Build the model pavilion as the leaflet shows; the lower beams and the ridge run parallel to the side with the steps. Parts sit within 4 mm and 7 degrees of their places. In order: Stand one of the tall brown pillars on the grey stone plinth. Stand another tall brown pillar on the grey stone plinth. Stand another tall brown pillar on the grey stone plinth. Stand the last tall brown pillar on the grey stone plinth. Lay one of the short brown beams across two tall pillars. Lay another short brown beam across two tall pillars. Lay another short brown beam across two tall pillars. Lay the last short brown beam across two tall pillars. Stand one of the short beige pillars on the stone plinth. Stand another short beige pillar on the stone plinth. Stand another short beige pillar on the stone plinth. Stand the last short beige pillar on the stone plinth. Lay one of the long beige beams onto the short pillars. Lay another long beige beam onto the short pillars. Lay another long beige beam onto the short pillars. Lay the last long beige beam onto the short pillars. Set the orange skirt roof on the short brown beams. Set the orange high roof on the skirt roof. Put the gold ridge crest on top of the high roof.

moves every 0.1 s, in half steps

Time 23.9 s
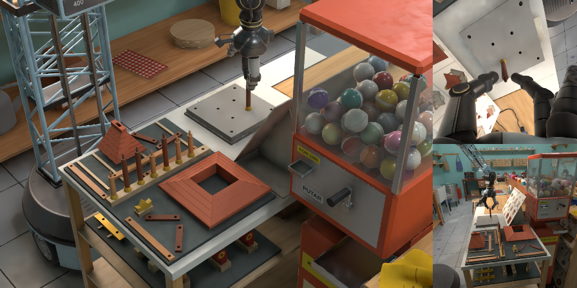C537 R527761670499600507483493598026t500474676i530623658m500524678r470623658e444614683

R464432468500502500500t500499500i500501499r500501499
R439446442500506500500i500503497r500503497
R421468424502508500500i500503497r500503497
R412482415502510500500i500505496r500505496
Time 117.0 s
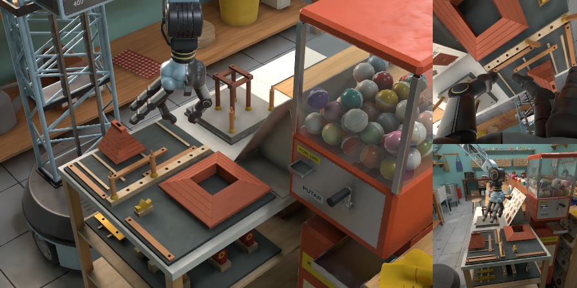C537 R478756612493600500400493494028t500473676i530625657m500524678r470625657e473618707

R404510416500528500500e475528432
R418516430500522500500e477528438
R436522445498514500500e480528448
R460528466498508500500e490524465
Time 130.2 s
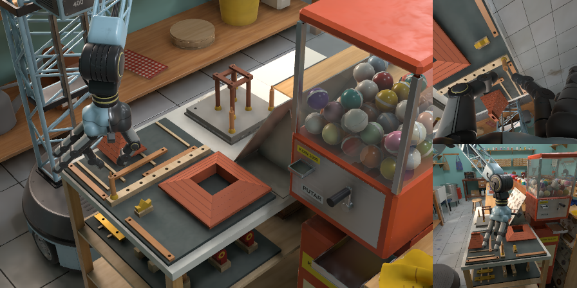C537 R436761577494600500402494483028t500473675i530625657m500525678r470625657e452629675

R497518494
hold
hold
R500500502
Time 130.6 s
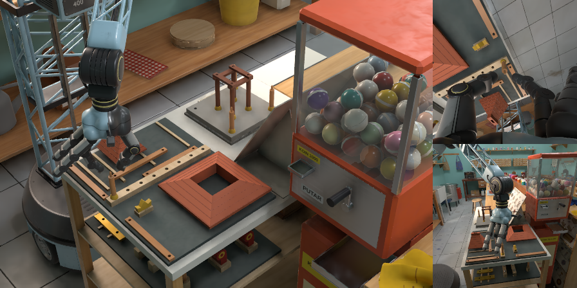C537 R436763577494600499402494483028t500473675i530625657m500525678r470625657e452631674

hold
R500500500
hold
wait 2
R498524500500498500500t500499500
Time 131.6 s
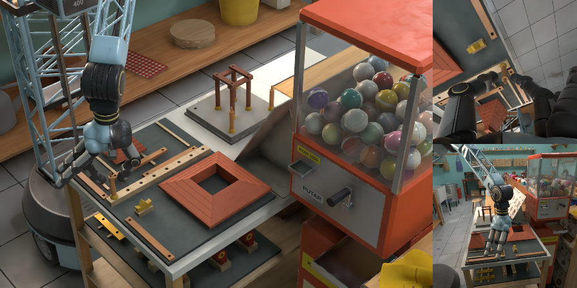C537 R436773576494600499402494482024t500474675i530626656m500521677r470621661e452636670

Rt500501500i500499500m500500501r500503497
Rt500504499i500498501m500495499r500503498
Rt500498501i500503497m500506502r500505496
Rt500499501i500506495m500501501
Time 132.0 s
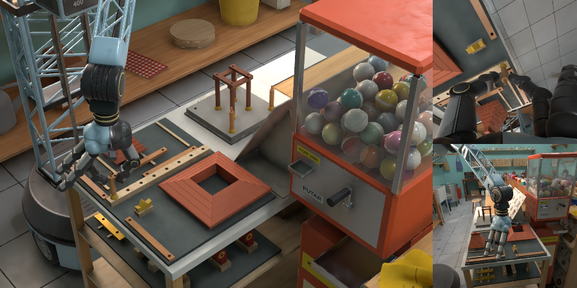C537 R436773576494600499402494482019t500477675i530618662m500519677r470624658e452636670

R500502500t500502501m500499501r500502498
Rt500503501m500497501
R500502500t500504500m500496500
Rt500505500m500496500
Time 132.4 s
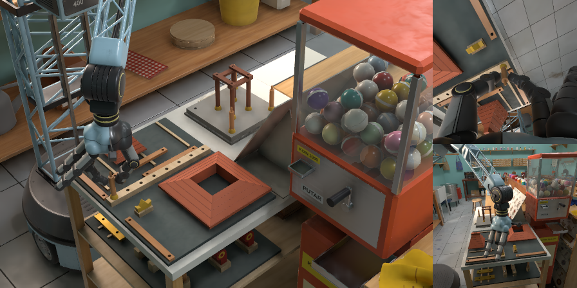C537 R436774576494600499402494482014t500479676i530625657m500516678r470622659e452636670

Rt500505500m500495500
Rt500505500
Rt500505498i500499501m500491496r500501499
R500498502t500512494i500495504m500480490r500498502
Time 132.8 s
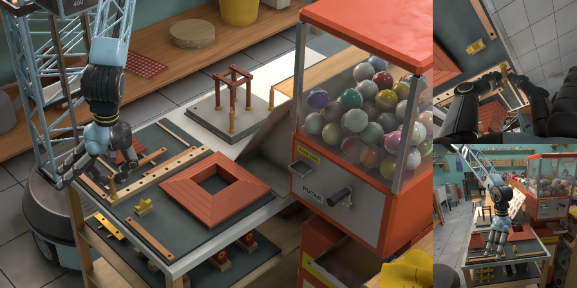C537 R436773576494600499402494482009t500482676i530624657m500514678r470621660e452636670

R500486502t500517492i500491507m500472485r500494505
R502468504t500517492i500492506r500492506
R510454519500498500500t500517492i500492506m500473486r500492506
R523450542500496500500i500492505r500494504
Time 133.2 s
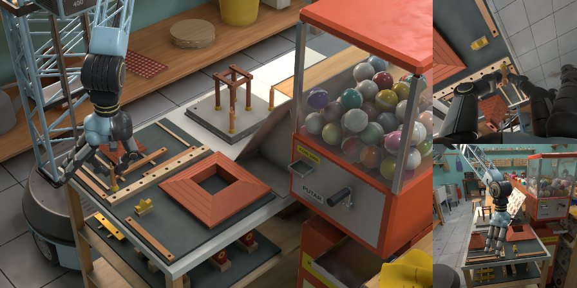C537 R437767579494600499402494481007t500483675i530614666m500514677r470609669e452632673

R540462572500488500500i500492505r500498501
R553480597500480500500i500492505
R558494610500474502500i500492505r500503498
R559498612502472502500i500492505
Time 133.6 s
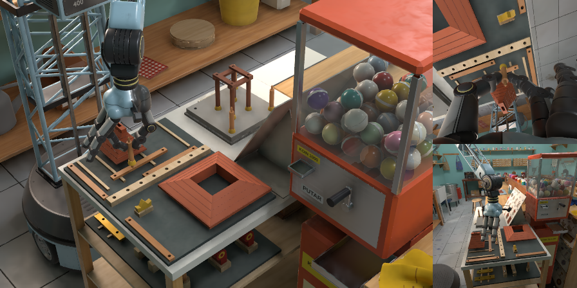C537 R447763597494600497405494469007t500483675i530605671m500514677r470604673e456619687

R558498610502470500500i500491504r500504497e522454570
R558500608502470500500e518456569
R560500610502470500500i500495502r500503498
R560500610502470502500
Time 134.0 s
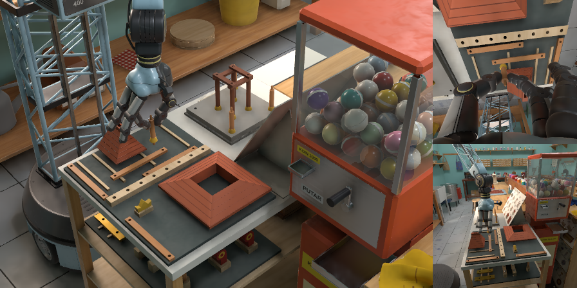C537 R461763623495600496416494446007t500483675i530596675m500514677r470603673e459609702

R556500609500470502500
R558500610502470500500
R558498610502470500500
R558498608502472500500
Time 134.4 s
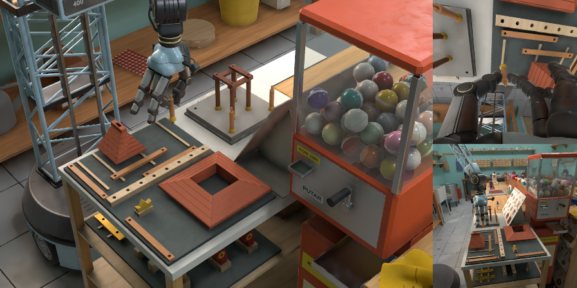C537 R473763647496600495430493429007t500483675i530595676m500514677r470604673e460601716

R558500606502472500500
R553500601502476500500
R546500590502484500500
R538500572500490500500
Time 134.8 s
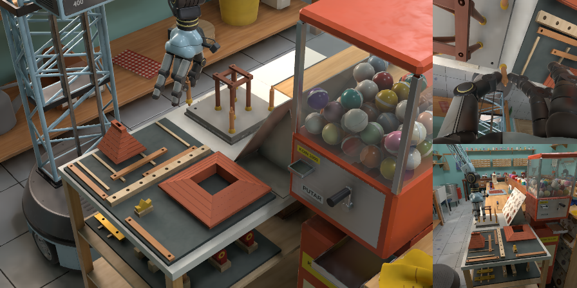C537 R484762667496600495441494419007t500483675i530595676m500514677r470605673e462597728

R528500551
R518500532502498500500
R508500515
R503500506
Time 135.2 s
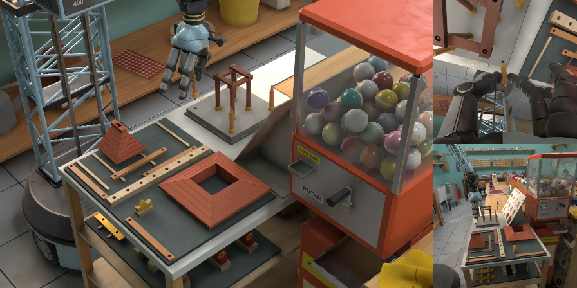C537 R487763673496600495443494418007t500483675i530595676m500514677r470605673e463596733

hold
hold
R500500500
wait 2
R498516500498500500500
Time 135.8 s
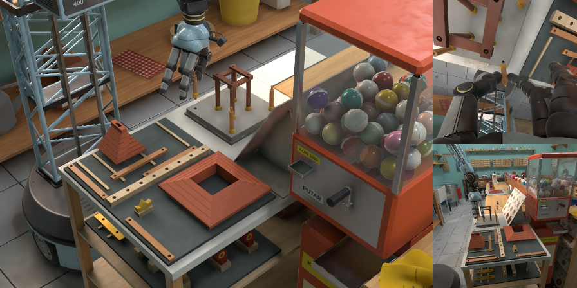C537 R487763674497600495443494418007t500483675i530595676m500514677r470605672e463596733

R498530500498500498500
R498538500
R498534500498500496500
R498530500
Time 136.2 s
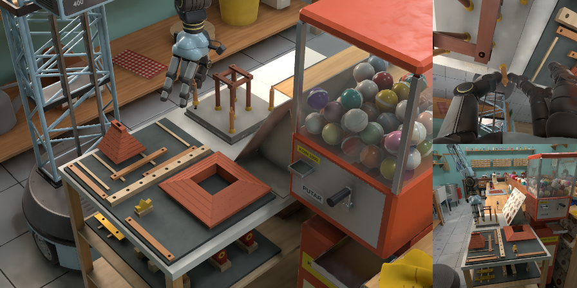C537 R487770674498600494443494418007t500483675i530595676m500514677r470605672e466599729

R498522500
R500514500
hold
hold
hold
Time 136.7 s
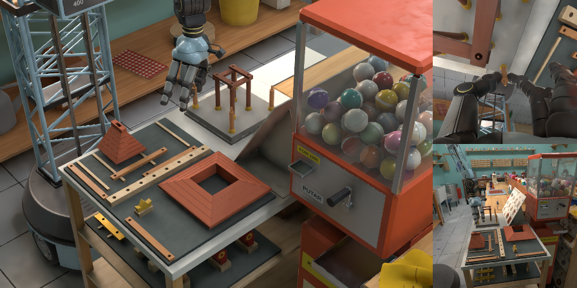C537 R487773674498600493443494418007t500483675i530595676m500514677r470605672e467601727

R500506500t500513495m500479491r500502498
R500512500t500504498m500493497r500501499
Rt500499500m500500501r500501500
Rm500501500
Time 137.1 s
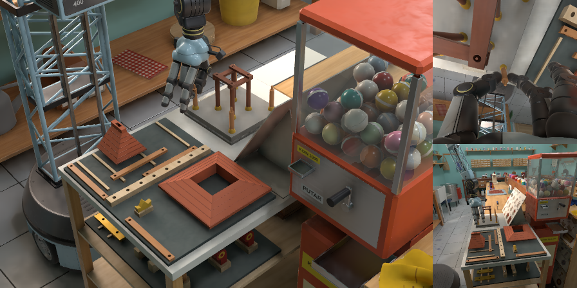C537 R487774673498600493443494418009t500482675i530595676m500515678r470602674e467602726

Rt500499500
Rt500499500m500500499
Rt500497500i500502499m500503499
Rt500496500m500504500
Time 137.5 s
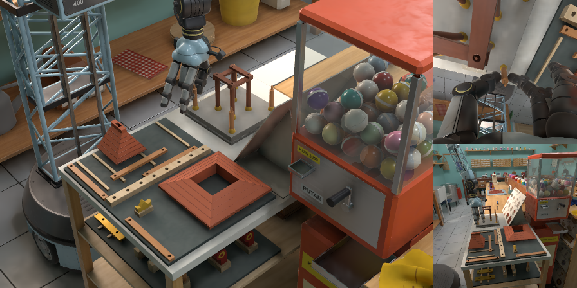C537 R487774674498600493443494418013t500480675i530595676m500517677r470605672e467602726

hold
Ri500513493r500510493
R500492500t500495500i500520488m500505500r500513491
R500482500t500492500m500509500r500515489
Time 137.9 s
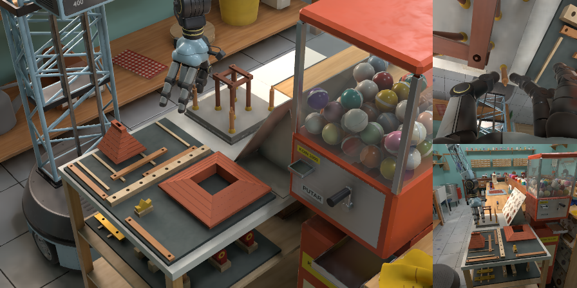C537 R487774673498600493443494418021t500476675i530607670m500521678r470612667e467602726

R500472500t500489500i500513491m500511500r500510492
R498464500t500488500i500509494m500512500r500507494
R498456496500500502500t500488500i500507495m500512500r500504496
R495450490t500488500i500505496m500512500
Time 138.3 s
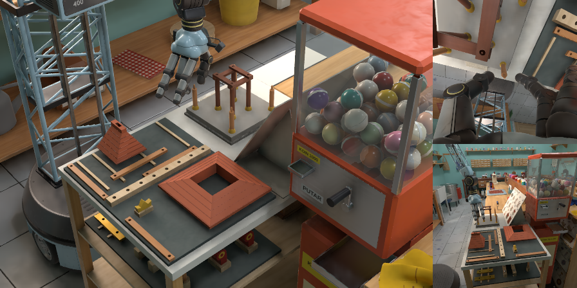C537 R487767673498600493443494418047t500464675i530623659m500534678r470622659e464597731

R485452475504502504500t500488500m500512500r500503497
R475460458507504505500t500488500m500511500r500503497
R470476445507506509500t500488500m500511500
R468492443509506511500t500487500m500511500
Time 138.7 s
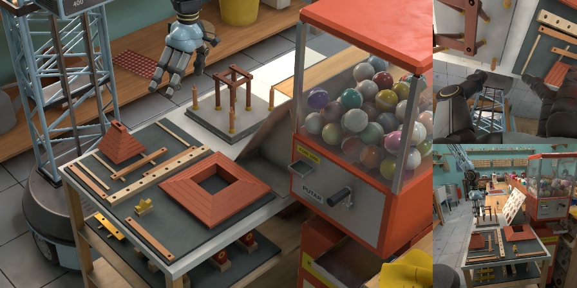C537 R482758666495600497441494420075t500450676i530624658m500548678r470620661e461595731

R467504441511506511500t500487500m500512500r500503497
R467510439511508511500t500487500m500512500
R465514439509508511500t500488500m500512500r500503497
R468516443509506511500t500487500m500511500r500503497
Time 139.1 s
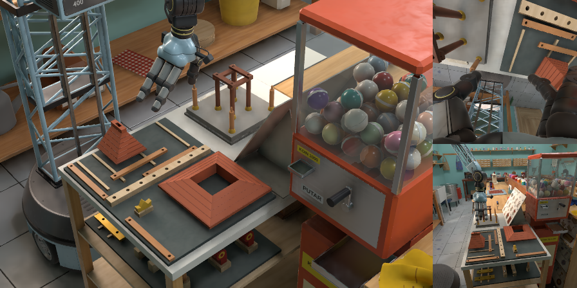C537 R476759655488599504437496422100t500437676i530624658m500561678r470619662e464602721

R468516443509506511500t500489500m500511500r500503497
R467516441511508511500t500488500m500511500r500506494
R465518441511508509500t500490500m500511500
R465518441511508509500t500490501m500511500
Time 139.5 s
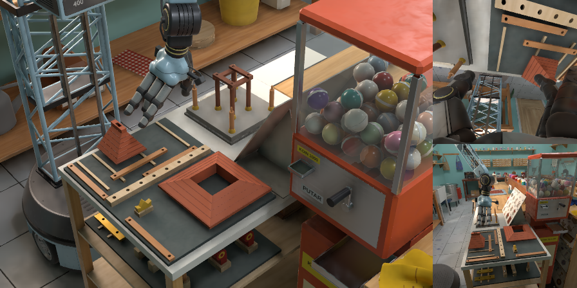C537 R468763641480597514433497426131t500422676i530624658m500577678r470618662e468611709

R465516441509506509500t500490500m500510500e514552448
R467516441509506509500
R468518443511506509500t500495499m500502500
R465518441511508509500t500498500
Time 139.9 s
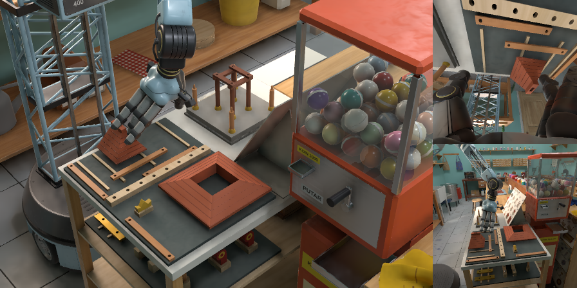C537 R461767629474594523430498429151t500413676i530624658m500587678r470619662e470623697

R467518441511508509500
R470518445509506509500
R471520451509506507500
R473522457507504505500
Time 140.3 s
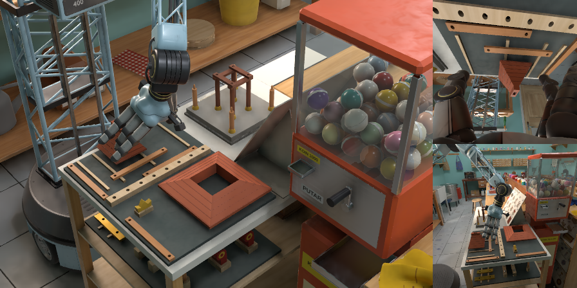C537 R454771617470590531426499432151t500412676i530624658m500586678r470619662e469635685

R478522464504504504500
R483522472502502502500
R488522481
R493522487500500500500
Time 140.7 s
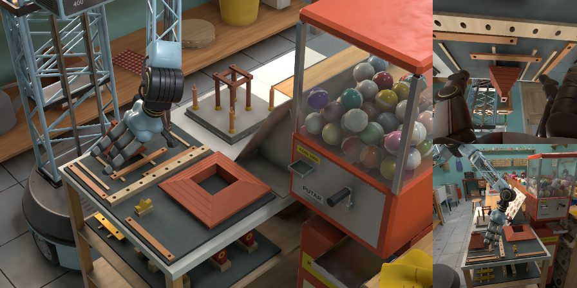C537 R450776611468588534425499434151t500412676i530624658m500586678r470619662e467642678

R497518494
R500514498
R500508500500500500500
hold
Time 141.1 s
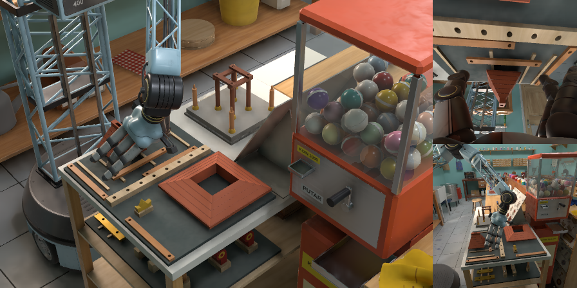C537 R450779610468588535425499434151t500412676i530624658m500586678r470619662e467645676

hold
hold
hold
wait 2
R498518500500502500500
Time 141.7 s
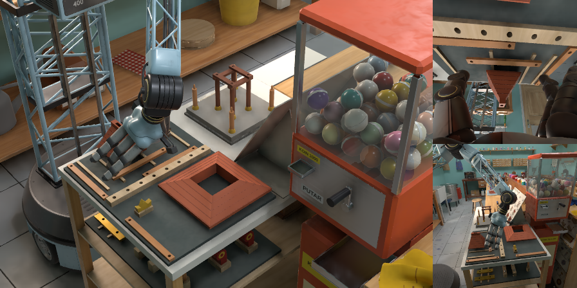C537 R450779610469588535425499434151t500412676i530624658m500586678r470619662e467645676

R496534502
R498540500
R500532500
R500518502
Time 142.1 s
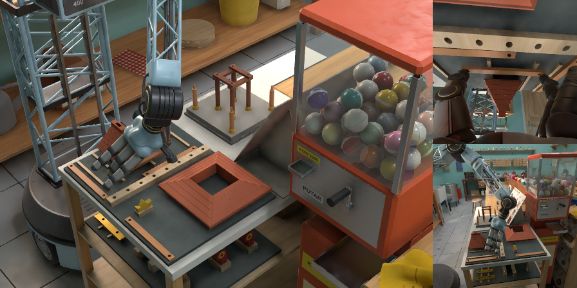C537 R449786610469588535425499434152t500411676i530624658m500586678r470619662e467650674

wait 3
Rt500504500m500496500
R498504500t500505500m500495500
Rt500505500m500494500
Rt500505500m500494500
Rt500505501m500494501
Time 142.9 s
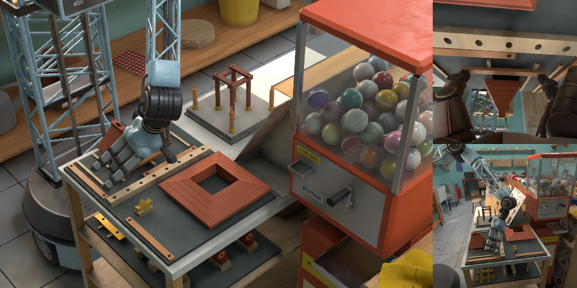C537 R449786610469588535425500434144t500415675i530624658m500582677r470619662e467650674

Rt500505501m500498501
Rt500503502m500493502
Rt500507503i500498502m500486503r500503497
Rt500512504i500494505m500478504r500499501
Rt500514504i500490508m500476504r500495504
Rr500494504
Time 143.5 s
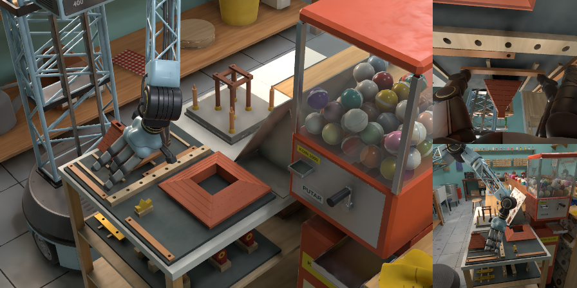C537 R449786610469588535424500434142t500415676i530618663m500581678r470616664e467650674

Ri500492506r500494505
Ri500492505r500494504
Ri500492505r500492505
Ri500492505
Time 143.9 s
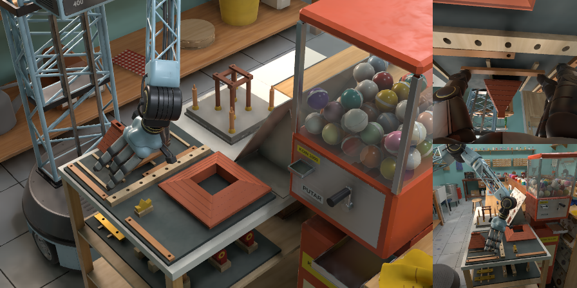C537 R449786610469588535424500434142t500415676i530608670m500581678r470608670e467650674

Ri500492505r500495503
R500496504r500496502
R500480504
R510460503t500514503r500497502
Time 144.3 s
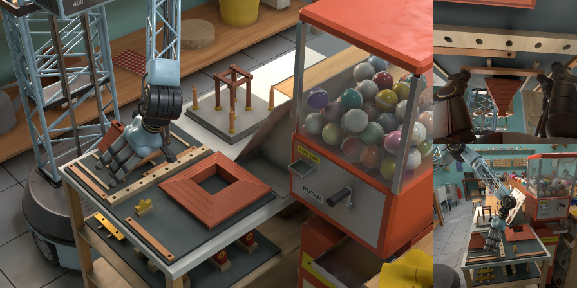C537 R449785610469588535424500434143t500414676i530600674m500580678r470601674e467649675

R526442503r500497501
R553436508
R586432515
R609434520r500497501
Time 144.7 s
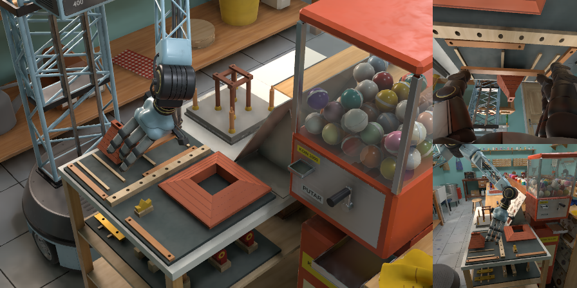C537 R460772612469589535424499434143t500414676i530600675m500580678r470598675e469642681

R617438523
R618444529
R619450535e537500540
R617456544
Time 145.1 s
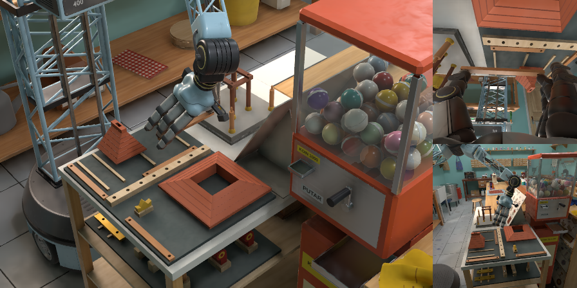C537 R485759618469589534424499434143t500414676i530600675m500580678r470596676e476639690

R616462554
R610470565
R603482577
R596494590
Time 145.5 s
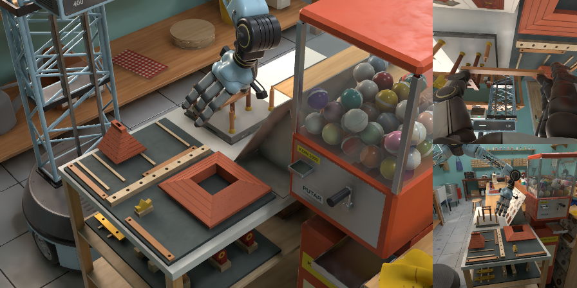C537 R509753632469588535425499434143t500414676i530600675m500580678r470596676e483638700

R589506597
R576516592
R563524578
R542528554
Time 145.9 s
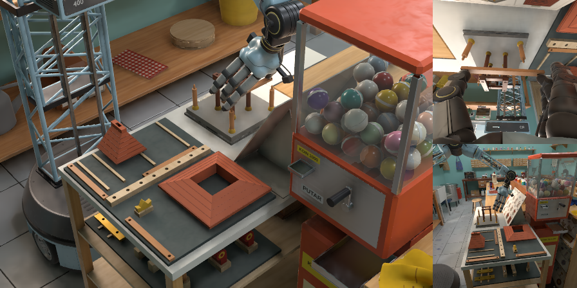C537 R526755651468588535425499434143t500414676i530600675m500580678r470596676e489638710

R521530528
R507524511
R502514504
R500504502500500500500
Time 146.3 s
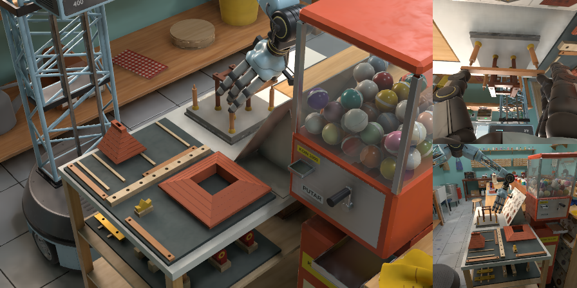C537 R529760655469588535425499434143t500414676i530600675m500580678r470596676e491640712

hold
hold
R500500498
hold
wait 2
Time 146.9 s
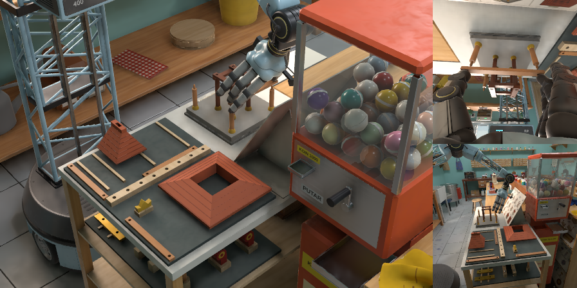C537 R529761655468588535425499434143t500414676i530600675m500580678r470596676e491640712

R498508498502500502500
R496516496504500504500
R496522496
R500518498
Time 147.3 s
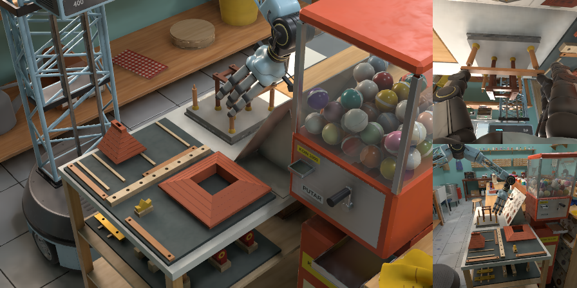C537 R528764655467587537425499434143t500414676i530600675m500580678r470596676e492644710

R500510502
R500504500
hold
hold
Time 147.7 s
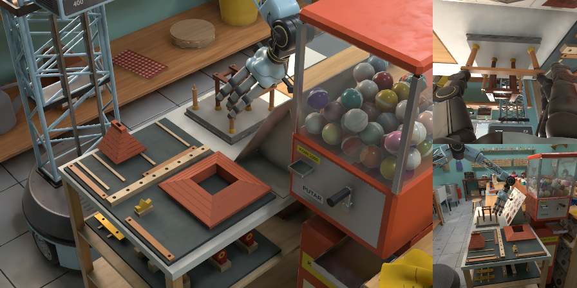C537 R528765655467587537425499434143t500414676i530600675m500580678r470596676e492644709

Rm500478503r500499500
Rt500510503i500506496m500484504r500507497
Rt500503501i500513492m500497502r500517491
R500498500t500498500i500522485m500505500r500522487e505504506
R500496500t500497500i500519486m500507499r500518488
